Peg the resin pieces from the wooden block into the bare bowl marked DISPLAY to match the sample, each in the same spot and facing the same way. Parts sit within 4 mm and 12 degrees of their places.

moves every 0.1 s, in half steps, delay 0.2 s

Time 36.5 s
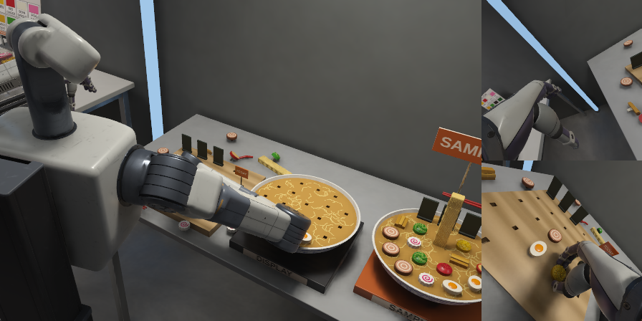C534 R471719516499600500530500595032t515521624i524568625m506569625r490540566l479539560e532680444 L370665579507598519465521409096t515512623i521395624m504395625r487394622l472396602e292641501

Rt502520495i499490498m500490497r500500497l500500497
Rt502525493i499489497m500489496l501500497
Rr500500497l501500497
Rt502524493i499489497m500489496r500500497
Ri498489497l500500498
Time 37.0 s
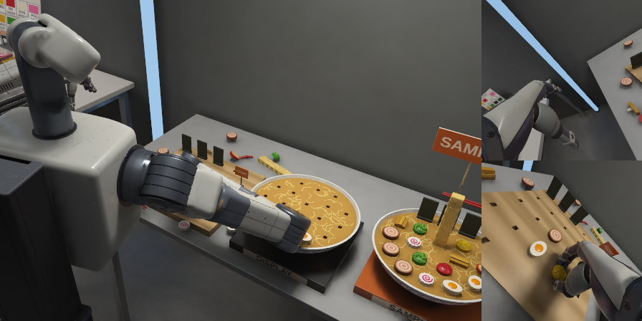C534 R471719516499600500530500595029t515523624i524567625m506567625r490540564l479539557e532680444 L370665579507598519465521409096t515512623i521395624m504395625r487394622l472396602e292641501

Rr500500497l500500498
hold
Rr500500497l500501498
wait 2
R503498500r500501498l500501498
R503482500
R506462501
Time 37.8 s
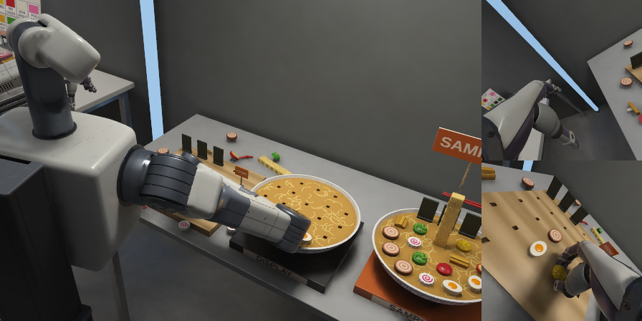C534 R471719516499600500530500595028t515524624i524566625m506567625r490540558l479540553e532680444 L370665579507598519465521409096t515512623i521395624m504395625r487394622l472396602e292641501

R517444496r499502499l500501499e519470505
R537434488
R559426483
R573428479
R582428477
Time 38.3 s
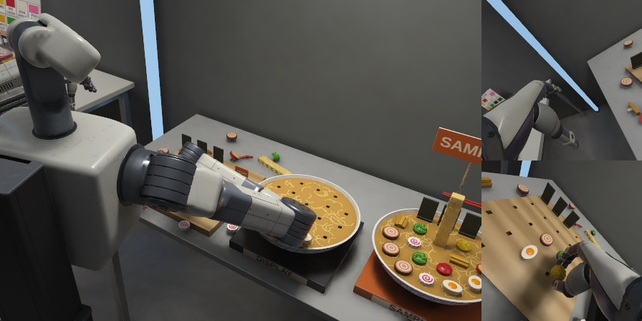C534 R475708515499600501530499595028t515524624i524567625m506568625r490542556l478542551e536674444 L370665580507598519465521409096t515512623i521395624m504395625r487394622l472396602e292641501

R585430477
R589436476
R593446475
R597460473
R603474471
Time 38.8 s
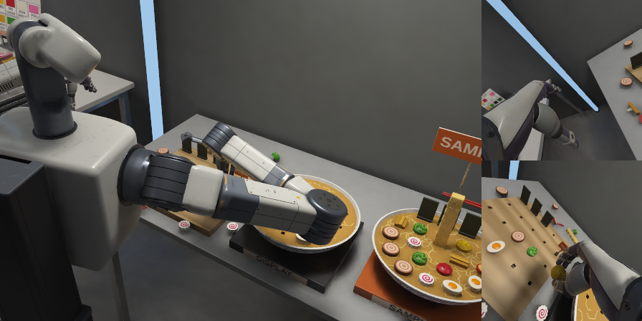C534 R496690510499600501530499595028t515524624i524567625m506568625r490542556l478542550e548656428 L370665579507598519465521409096t515512623i521395624m504395625r487394622l472396602e292641501

R607488470
R610496470
R608500471
R608502471
R608504471e482446453
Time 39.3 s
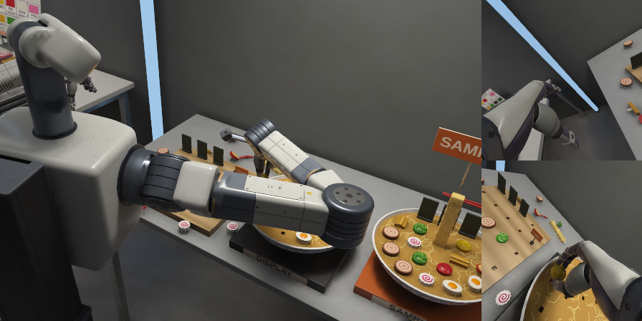C534 R523684502499600500530500595028t515524624i524567625m506568625r490542556l478542550e551632402 L370665579507598519465521409096t515512623i521395624m504395625r487394622l472396602e292641501

R610504470e482458463
R610504470
R607508470499502498500
R599512473
R582520477
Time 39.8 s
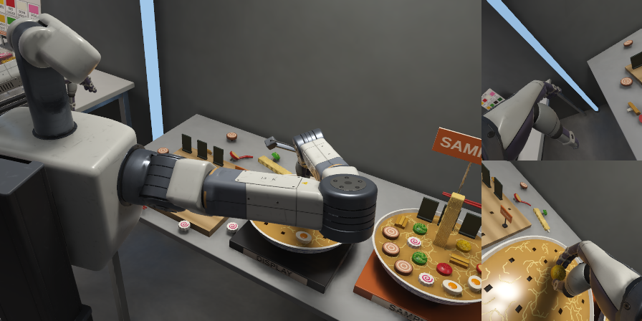C534 R551685494499600501530500595028t515524624i524567625m506568625r490542556l478542550e547617390 L370665579507598519465521409096t515512623i521395624m504395625r487394622l472396602e292641501

R548530486
R519534495
R502522499
hold
hold
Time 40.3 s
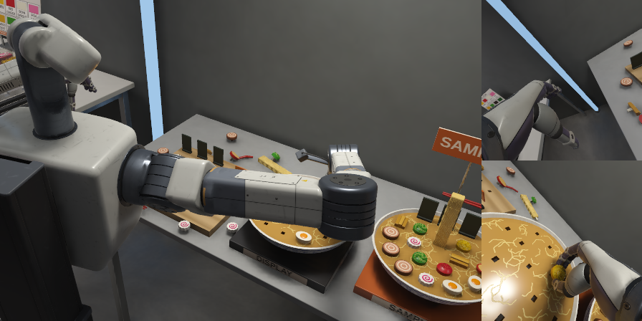C534 R569691489500600500531500595028t515524624i524567625m506568625r490542556l478542550e546616390 L370665579507598519465521409096t515512623i521395624m504395625r487394622l472396602e292641501

hold
hold
R500502503
R500506503
R500508503
R500506500
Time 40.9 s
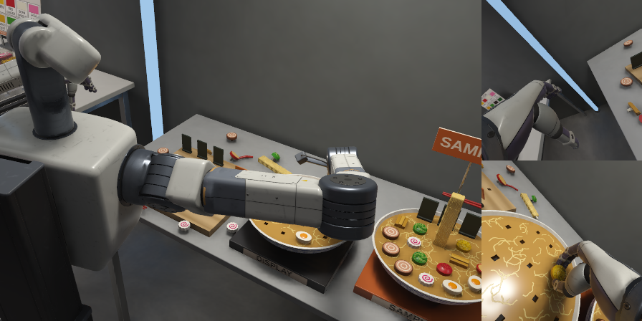C534 R568692490500600500531500595028t515524624i524567625m506568625r490542556l478542550e546616390 L370665579507598519465521409096t515512623i521395624m504395625r487394622l472396602e292641501

R500506500
R500506500
R500506500
R500504500
R500506500
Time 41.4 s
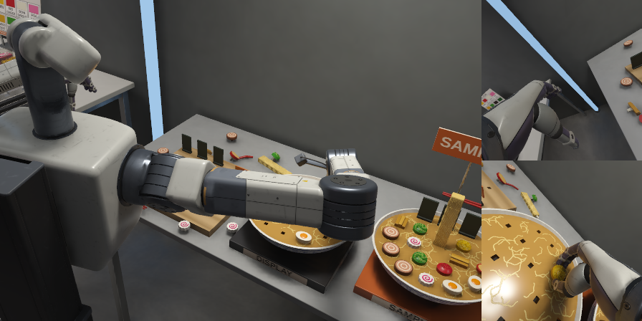C534 R568693490500600500531500595028t515524624i524567625m506568625r490542556l478542550e547617391 L370665579507598519465521409096t515512623i521395624m504395625r487394622l472396602e292641501

R500508500
R500510500
R500508500
R500508500
R500508500
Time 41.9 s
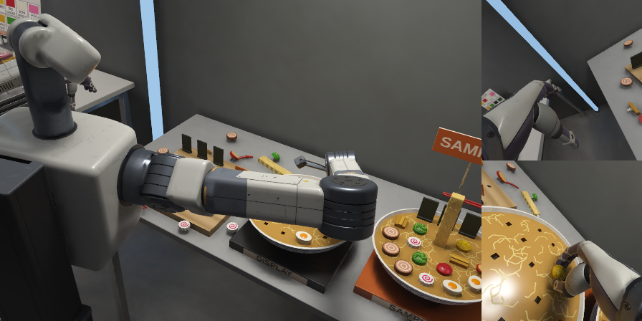C534 R568695490500600500531500595028t515524624i524567625m506568625r490542556l478542550e547618391 L370665579507598519465521409096t515512623i521395624m504395625r487394622l472396602e292641501

R500506500
hold
hold
hold
hold
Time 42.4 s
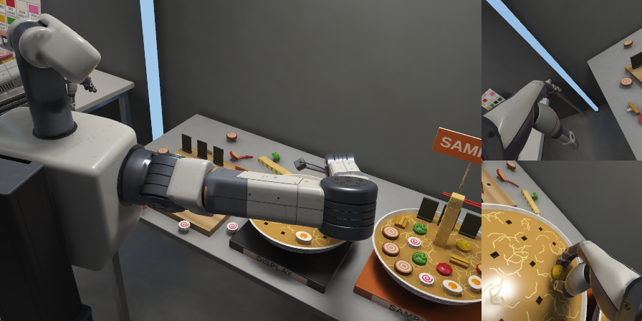C534 R568697490500600500531500595028t515524624i524567625m506568625r490542556l478542550e547618391 L370665579507598519465521409096t515512623i521395624m504395625r487394622l472396602e292641501

Li501500500m501500500r500516501l500505503
Li502500500m501499500r500543492l502528507
Lm502499500r502563464l507558492
Li502499500r503549447l507560463
Rt503523494m499488496r500501500 Lr502523454l504537452
Ll501509465
Ll500499489
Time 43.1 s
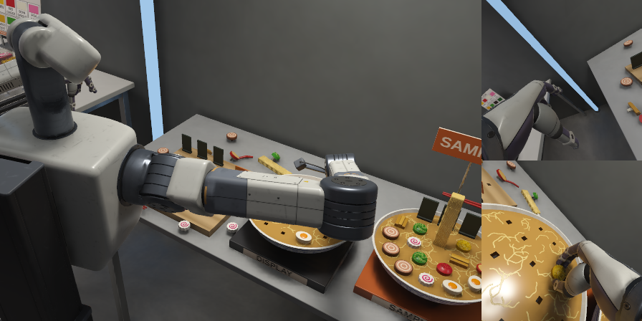C534 R568697490500600500531500595028t515524624i524567625m506568625r490542556l478542550e547618391 L370665579507598519465521409096t515512623i523396625m506394625r489457590l478452596e292641501

Rt502520495i499490497m500490496 L502500499t500497501i500504501m500503500r500499498l501499496
Rt501508498i500496499m500496499 L516498492498506501500t500489501i500514501m500512500
Rt500499500i500501500m500501500 L537494482498512501500t500489501i500514501
Rt500497500i500503500m500503500 L563490469497520503500t500487500i500511500m500512500
Rt500496500i500505500m500505500 L582490461495528507500t500489500i500510500m500512500
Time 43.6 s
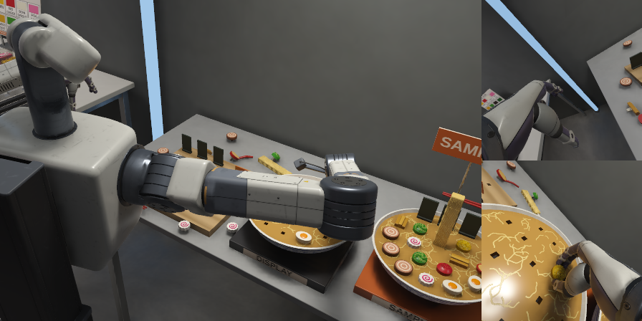C534 R568697490500600500531500595029t515523624i524567625m506567625r490543556l478542550e547618391 L371665579507598519464520409095t515508624i524400626m506398625r490460566l479461561e292641501

R500486500t500494500i500508500m500508500r500498503l500499503 L585498459494534508500t500488500i500511500m500512500
R500468500t500496500m500506500r500499503 L578510462492538506500t500486500i500511500m500512500
R492446509502498499500t500499500i500504500r500498506l501498506 L561538471492538506500t500497500i500499500m500501500
R481430518l500499503 L548570476492536506500t500487499i500504500m500506499r500500498l500499498
R470418532504496499500 L537594482492536506500t500497500i500504500m500505500r500501500l500500499
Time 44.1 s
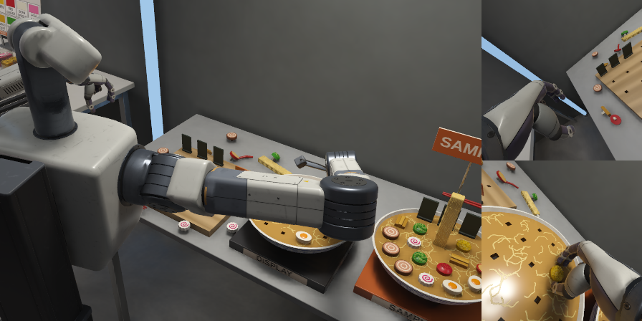C534 R568694490500600500531500595043t515517624i524575625m506575625r490542558l478541553e547617391 L390664569506599513441514421056t515489625i524419626m506417625r490459566l479461560e300644510

R460412543507496499500r500500502l501499503 L531604485494536505500i500504500m500505500e515532503
R452412552509496498500r500500502 L528608487495534507500t500496500i500503500m500503500r500500501e515530503
R449418557509496498500r500500502 L527608489495532507500t500501500m500501500
R441438566509494498500r500500502l500500502 L525606490494532505500
R433460576512492498500 L524604488494532505500
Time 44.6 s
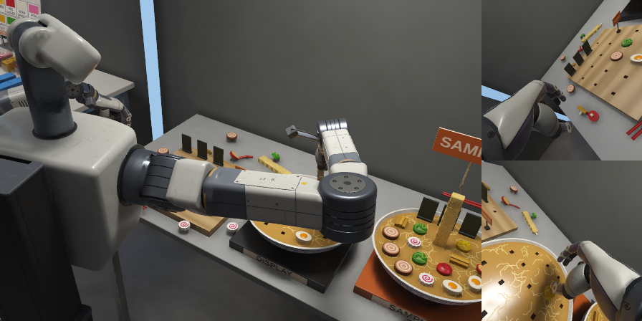C534 R560673499501600505528495596043t515518624i524576625m506576625r490541563l479539558e547618391 L400687564503600505418505443044t515482624i524423626m506423625r490460566l479461559e306652513

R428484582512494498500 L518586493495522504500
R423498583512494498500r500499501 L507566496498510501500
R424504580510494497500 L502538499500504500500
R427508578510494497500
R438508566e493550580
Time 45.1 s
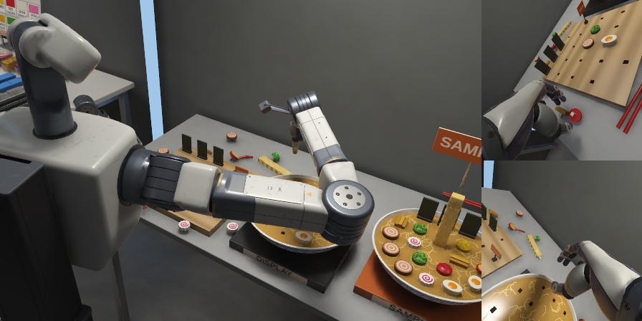C534 R542664519503599514523486596043t515518624i524576625m506576625r490541566l479539560e552636408 L405711562499600500407499463044t515483624i524424626m506424625r490460566l479461559e312661514

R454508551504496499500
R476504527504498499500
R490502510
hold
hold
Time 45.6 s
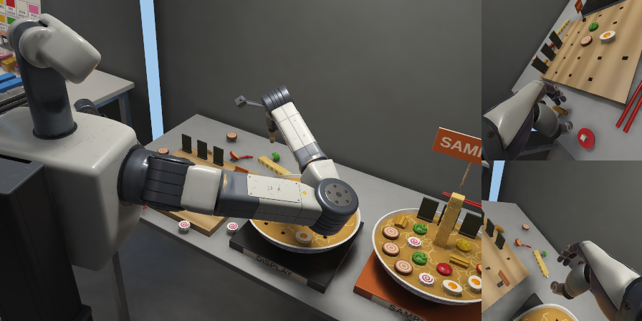C534 R529665534504598520519480596043t515518624i524576625m506576625r490540566l479539560e550648426 L405713562499600500407500463044t515483624i524424626m506424625r490460566l479461559e312661513

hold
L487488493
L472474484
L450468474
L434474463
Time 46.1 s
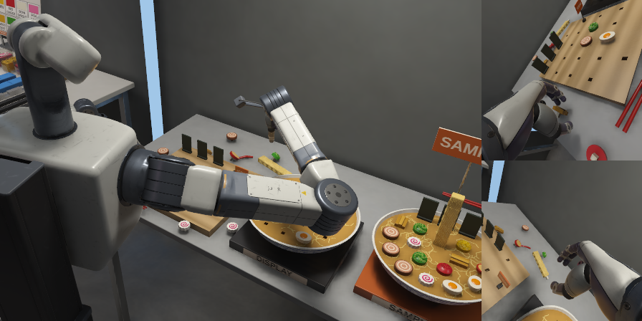C534 R528665534504598520519479596043t515518624i524576625m506576625r490540566l479539560e550648427 L405712561499600500407500463044t515483624i524424626m506424625r490460566l479461559e311661513

L426492460
L428510463
L451528475
L478536489
L496528498
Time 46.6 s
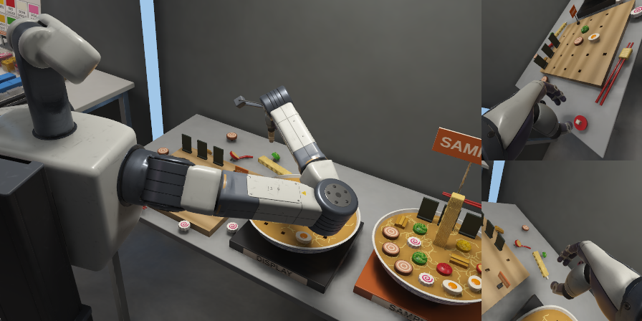C534 R528665534504598521519479596043t515518624i524576625m506576625r490540566l479539560e550648427 L388708553499600501407500463044t515483624i524424626m506424625r490460566l479461559e296654502

L503510500498502501500
hold
hold
hold
L498518501500496500500
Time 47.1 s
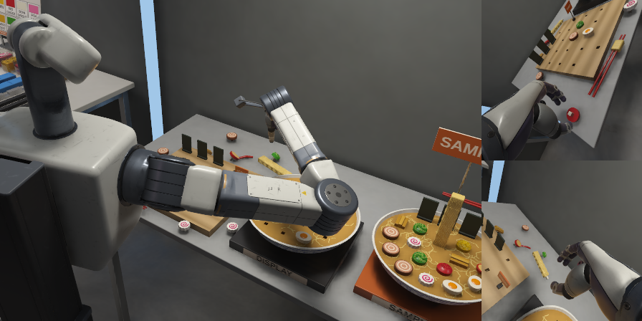C534 R528665534504598520519479596043t515518624i524576625m506576625r490540566l479539560e550648427 L386713551499600500407499464044t515483624i524424626m506424625r490460566l479461559e295654500

L498534501500494500500
L498540501
L500534503502498499500e503506500
L500530500
L500526500
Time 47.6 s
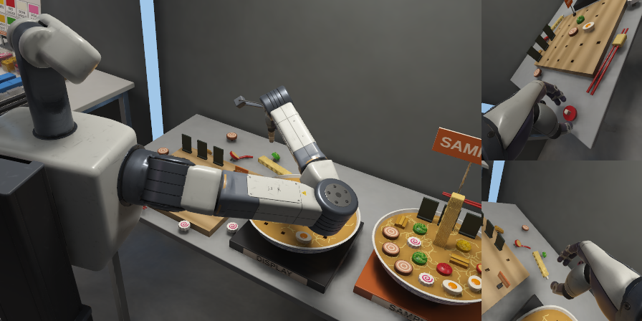C534 R528665534504598520519479596043t515518624i524576625m506576625r490540566l479539560e550648427 L385719551499600500408499462044t515483624i524424626m506424625r490460566l479461559e295656500

hold
L500506500
hold
hold
hold
R494498499498498507500t500498500i500501500m501501500 Lt500495500i500506500m500505500
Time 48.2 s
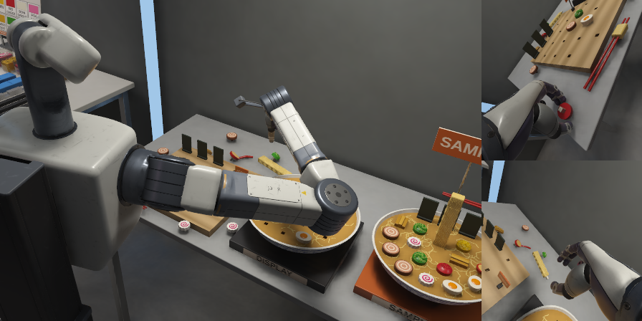C534 R528665534504598520519479596043t515518624i524576625m506576625r490540566l479539560e550648427 L385724552500600501408500461044t515483624i524424626m506424625r490460566l479461559e296657500

R489498499497496515500
R483496498495492525500 Li500506500m500505500
R480496498494490531500 Lt500496500i500507500m500505500
R476494499492488535500 Lt500496500i500507500m500505500
R476494499492488535500 Lt500501500i500502499m500505500
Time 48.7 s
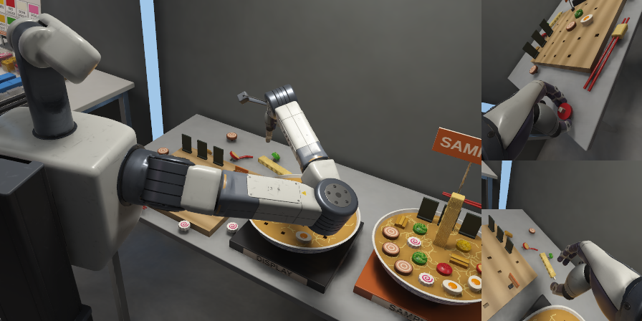C534 R525665534490598517517484597046t515516624i524577625m507577625r490540566l479539560e550648427 L385724552500600501408500461034t515478624i524430626m506429625r490460566l479461559e296657500

R476494499492488535500 Lm500505500
R473494499492488538500 Lt500497500i499504499m501500500
R473496499492488538500 Lt501487498i499508499m500502499r500500499l500500499
R475496497492488535500 L500498500t502478495i499512498m500505497r500500497l501500497
R476496499492488535500 L500482500t502477494i499513497m499508497
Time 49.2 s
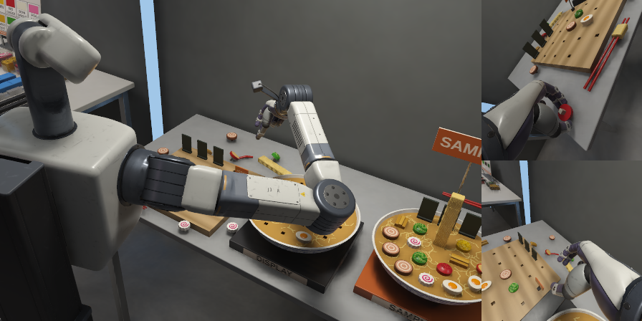C534 R517663533458590508510496599046t515516624i524577625m507577625r490540566l479539560e550650429 L385724552500600501408500461032t515480625i524433625m506434626r490460566l479461559e296657500

R474496500493490536500 L504464499500500497500t502478494i498514496m500509497r500500497
R473498499492490538500 L529460494502504490500t503478494r500500497l501500497
R473498499491488536500 L558464489506510482500i497515496m500509497
R473498499492488535500 L584472486510514474500r500500497
R474498500492488535500 L595480484512514470500r500500497l500500498
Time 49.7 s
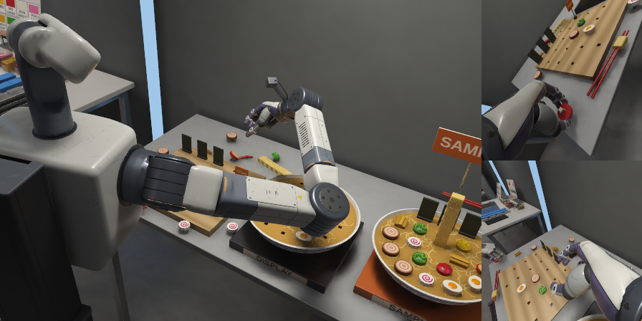C534 R509661532431572497500504600046t515516624i524577625m507577625r490540566l479539560e548655432 L389717551504600502407505463028t514477624i525433626m506434625r490460562l479461555e296656500

R473498499493488536500 L599478479513514466500t504476493i497515495m500509496
R472498500492488538500 L599472476514514463500r500499497l500499498
R470500498491488536500 L596468476512512464500m500510496e531534513
R470498498492490535500 L593466475511512463500l500499499
R472498500492490535500e484526513 L589462474511510463500
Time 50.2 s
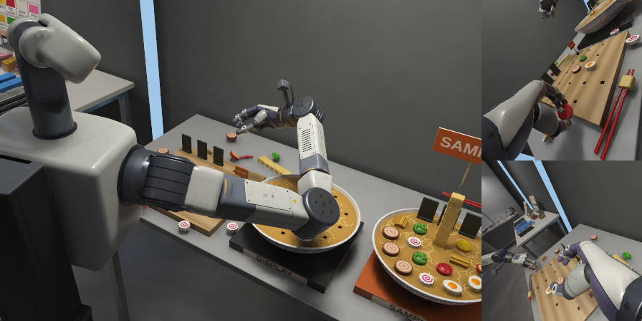C534 R501660532413546484486509599046t515516624i524577625m507577625r490540566l479539560e544662437 L415710546533594510409535477028t515477624i524434626m506434625r490460558l479460552e302664503

R470500498493488536500 L587456471512506461500m500509497r499499499l500499499
R469500500493488536500 L583450469512504461500
R467500498491488536500 L576448469510504461500
R463498496491488536500 L573444469510504461500i498516495r500498499l500499500
R462498495492490532500 L567442468510500461500
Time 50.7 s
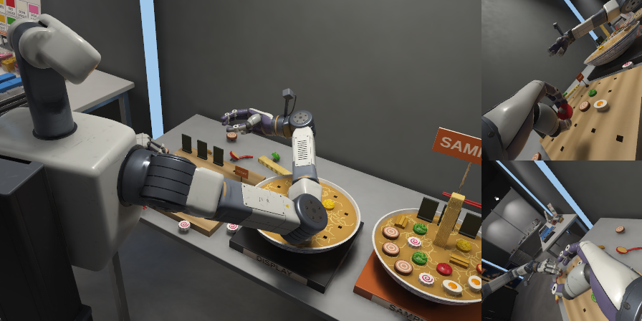C534 R493658531405515473474509596046t515516624i524577625m507577625r490540566l479539560e539670441 L439698539563576516425565488028t515477624i524434626m506434625r490459556l479459551e312674505

R457498491496494521500 L562438468508498460500
R457498486 L556436467507498461500
R473498489500498503500 L551434471507496461500
L544434472504494461500e552548478
R498500501 L538434474502490462500e551550471
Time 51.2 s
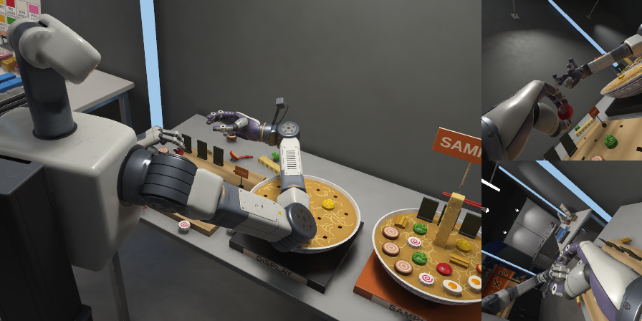C534 R483657528406495466466507594046t515516624i524577625m507577625r490540566l479539560e534678442 L457681531585549521452587494028t515477624i525434626m507434625r490457556l478458551e323684505

L531434478501488463500e553548470
L524436478501488463500e553546467
L519438479499488464500e554540469
L516450485499490470500e547528475
L511464488498492478500e537520482
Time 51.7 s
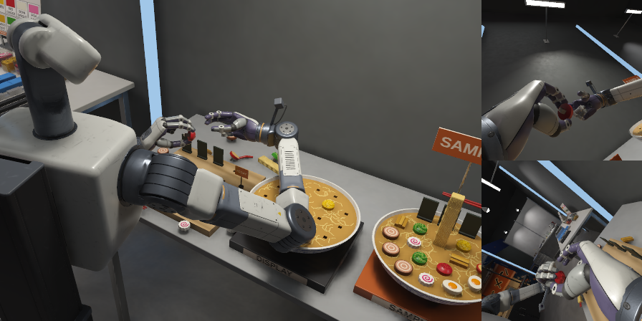C534 R482657528406495466465507594046t515516624i524577625m507577625r490540566l479539560e534678442 L465663525594517530484598493028t515477624i525434626m507434625r490457556l478458551e336697497

L505482493500496490500e519510492
Le507504496
L500498500502500499500
Lt505476493m499509497
hold
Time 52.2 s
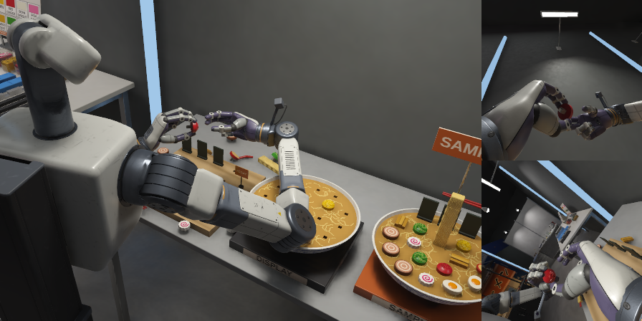C534 R482657528406495466465507594046t515516624i524577625m507577625r490540566l479539560e534678442 L467656523594506534497600491028t515477624i525434626m507434625r490457556l478458551e344702493

R492500496501502502500
R478500492504502502500
R467500488507500502500
R467500488
R470498488503500500500
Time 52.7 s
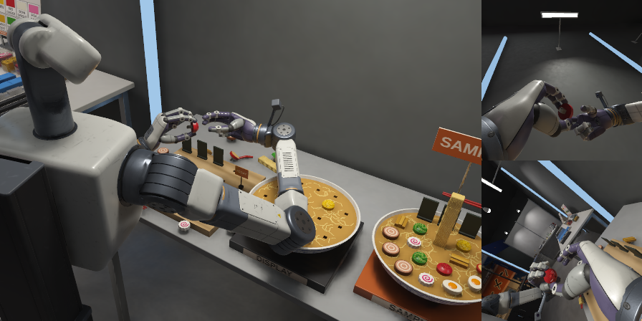C534 R480657527406495466466505594046t515516624i524577625m507577625r490540566l479539560e534679441 L467656523594505534497600492028t516477624i525434626m506435625r490457556l478458551e344701493

R474500490
R475500492
R477498491e502500493
R482498494e503498495 Lt502476493i497517494m500507497
hold
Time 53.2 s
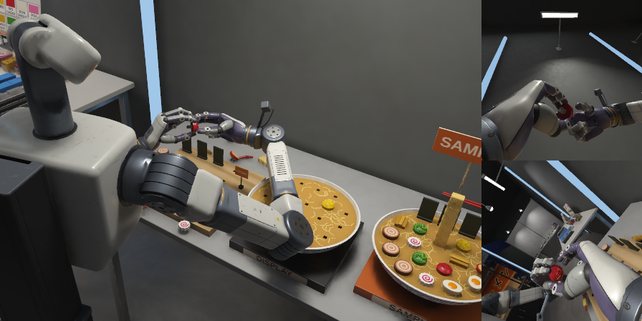C534 R472656525406495466466503594046t515516624i524577625m507577625r490540566l479539560e532681439 L467656523594505534497600492028t516477624i525434626m506435625r490457556l478458551e344701493

hold
hold
Rt500506500i500495500m500495500
hold
Ri500495500m500495500
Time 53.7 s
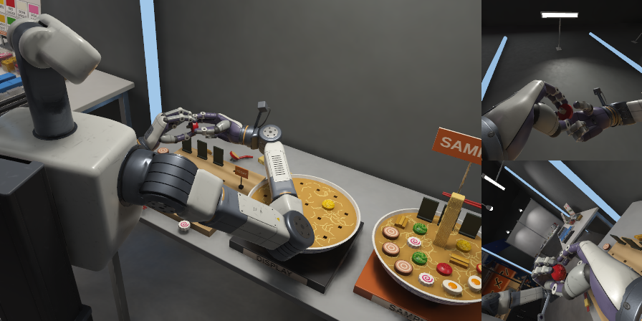C534 R470656524406495466466503594046t515516624i524577625m507577625r490540566l479539560e533681438 L467656523594505534497600492028t515477624i524434626m506435625r490457556l478458551e344701493

Rt500504500i500495500m500495500
Rt500504500i500495500m500495500
Rt500504500i500495500m500495500
Rt499500500i499499500m500499500
Rt500509498i499496499m499496498r500501499l500500499
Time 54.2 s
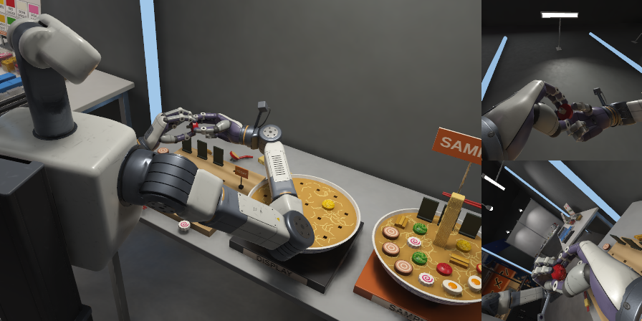C534 R471656524406495466466503594031t515523625i524569626m507569626r490540566l479539560e533681438 L467656523594505534497600492028t515477624i524434626m506435625r490457556l478458551e344701493

Rt501518496i499492498m499492497r500500497l501500497
Rt502524493i499489497m499489496
Rr500500497
Rt502523493i498488497m500488496r500500497l501501497
Rr500500497
Rr500500497
Rr500500497l500500498
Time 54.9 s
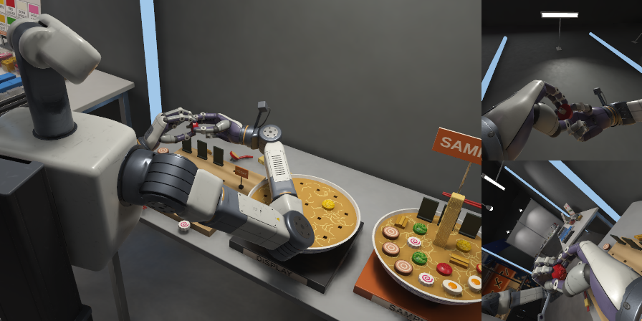C534 R470656524406495466466503594028t515525624i524568625m506568625r490540562l479539556e533681438 L467656523594505534497600492028t515477624i524434626m506435625r490457556l478458551e344701493

hold
Rr500501497l500500498
hold
hold
Rr499501499l500501499
hold
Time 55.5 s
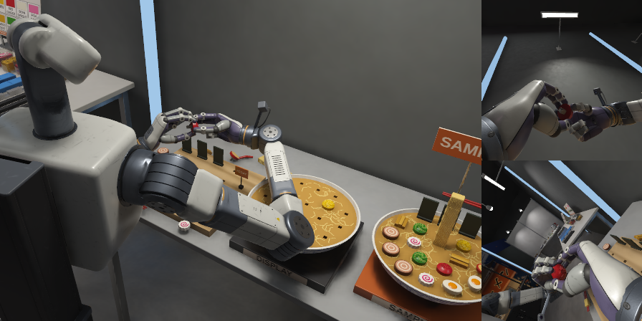C534 R470656524406495466466503594028t515525624i524568625m506568625r490541557l479540552e533681438 L467656523594505534497600492028t515477624i524434626m506435625r490457556l478458551e344701493

hold
Rr500501499l500501499 Lt502487498i498509498m500503499
Lt500499500i500501500m500501500
Lt500502500i500498500m500498500
Lt500504500i500496500m500496500
Lt500508499i500488499m500489500r500501502l500501501
Lt501508499m500489500r500503503l501503503
Lt500503499i500493499m500492500r500502506l500501504
Lt500499500r500501504l500501503
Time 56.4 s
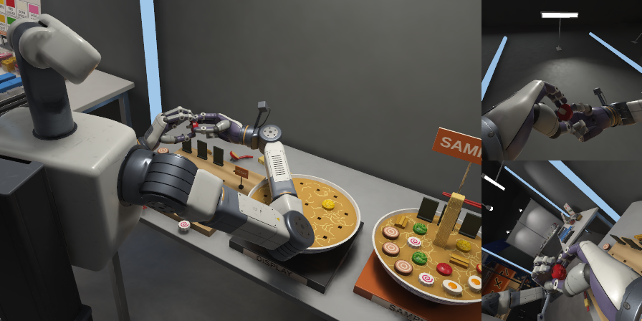C534 R471656524406495466466503594028t515525624i524568625m506568625r490542556l478542551e533681438 L467656523594505534497600492042t514484624i524426626m506427625r490458557l478459551e344701493

Li499501500r500500503l500499504
Lt500498500r500500502l501501504
Lt500499500r500500502l501501504
Lr500500502
L492500496r500500502
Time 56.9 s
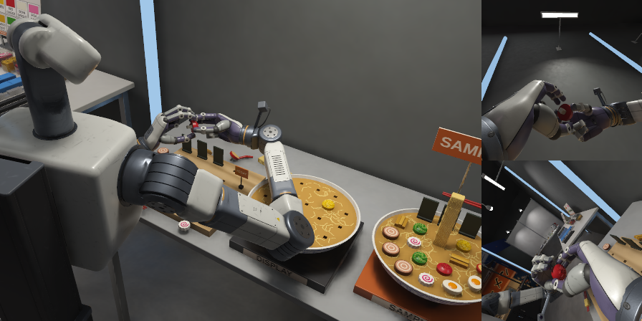C534 R470656524406495466466503594028t515525624i524568625m506568625r490542556l478542551e533681438 L467656523594505534497600492047t515485624i524423625m506422625r490460562l478460558e344701493

L475498492r500500502
L461498488r500500502
L455498483
R509498492502502496500 L456502487498502504500
R529496479501502489500 L459508497499506511500
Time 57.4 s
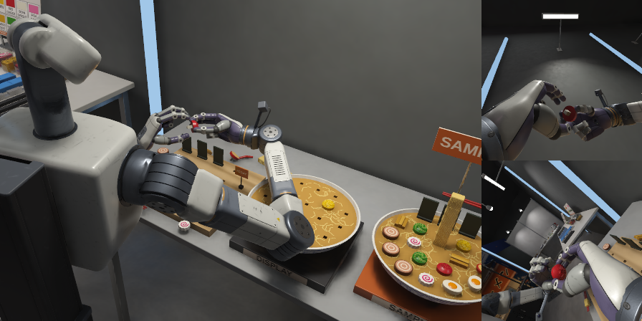C534 R471656524406495466466503594028t515525624i524568625m506568625r490542556l478542551e533681438 L463656522594505534497600492047t515484624i523423625m506422625r490460565l479461559e340701492

R554492461504504479500 L468520511499510521500
R574490448504504471500 L477530526498512530500
R583488440507506464500 L483536537497512534500
R586488441507506461500e547420425 L483536542493510536500
R580488443507506461500 L477536545492506538500
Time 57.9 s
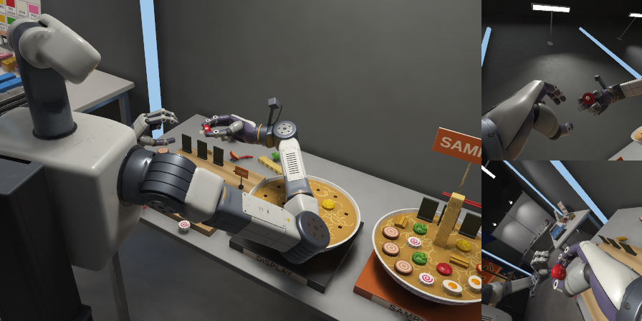C534 R483655515406512470470506595028t515525624i524568625m506568625r490542556l478542551e539674430 L453661524594522527480598491047t515484624i523423625m506422625r490460566l479461559e326696493

R572490446505506462500 L469536548492504538500
R565492450505506462500 L462534554489498537500
R561494455505506462500 L454530561488494536500
R555494460505504465500 L455526555488492533500
R540494467504502471500e505422455 L460518546490490526500e489486512
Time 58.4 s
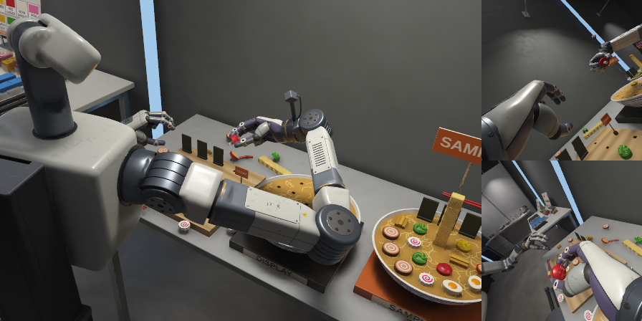C534 R501654503413543477478509597028t515525624i524568625m506568625r490542556l478542551e549653411 L446670534584550521452586486047t515484624i523423625m506422625r490460566l479461559e324695491

R531496475505502475500e497480471 L465512536491490520500e492490509
R529498476504504476500e490534482 L465510536491490520500e489486512
R542500469504506473500 L453510546491486523500e484478515
R549504462505506465500 L440510554487482526500
R554514459507506461500 L430506557486478527500
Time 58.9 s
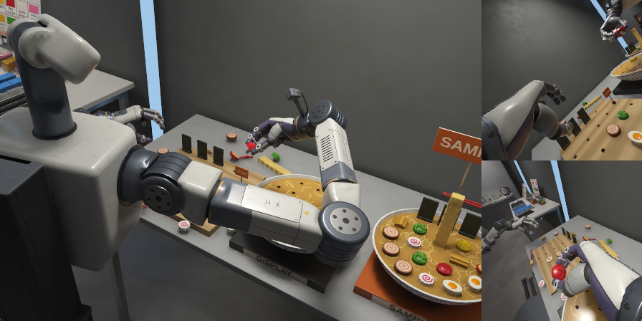C534 R513654494428567483485510598028t515525624i524568625m506568625r490542556l478542551e550642400 L434676547566572521434569473047t515484624i523423625m506422625r490460566l479461559e320691495

R553522457507506461500 L427500557485476525500
R551534458505506462500 L425496553486474524500
R551546461506506459500 L422492550486472524500
R551556461506506459500 L420488547486470521500
R548562461506506459500 L420486544487468519500
